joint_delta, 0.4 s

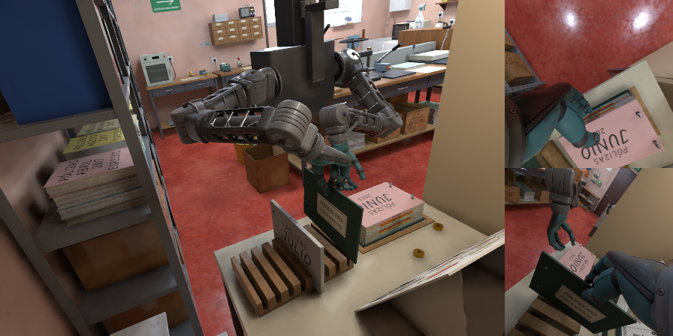R joints 74 70 -67 89 119 -81 -66, 515 -358 202, 0 2 -100, 13 99 2, 0, tips 14 40 124, 22 55 125, 3 53 125, -10 40 60. L joints 48 -3 -71 101 28 -106 -104, 426 -137 94, 83 -12 -54, 55 0 84, 42, tips 15 -19 124, 21 -75 125, 4 -76 125, -12 -76 121. Torso joints 304. Base. Camera 918 -785 569, -78 43 -45, 54 83 -12

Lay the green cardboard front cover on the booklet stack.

R619458513477474386613500t505530485i498486494m502486493r500501498 L515507430575409480555499t500500500i500501500m500501500r500500500 T498 B500500500
